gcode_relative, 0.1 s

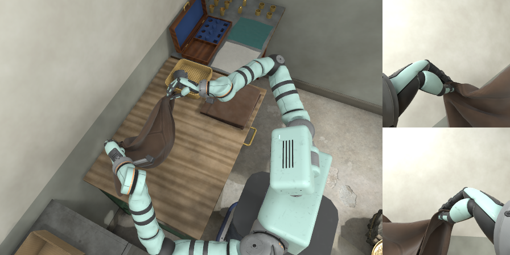R 548 -116 1331, 59 67 -45, 77 -31 56, 0, tips 11 29 105, 18 40 105, 3 41 107. L 625 135 1310, 48 -43 -76, -80 14 -59, 0, tips 11 -30 105, 18 -41 105, 4 -43 106. Base. Camera 162 379 2148, 26 -43 -86, -89 -45 -5

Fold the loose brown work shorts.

T1 G91 G1 X1.2 Y-1.5 Z11.2 A1.6 B3.2 C0.2 S0.0
T2 G91 G1 X-1.7 Y0.2 Z-4.5 A-0.8 B0.6 C-1.6 S0.0
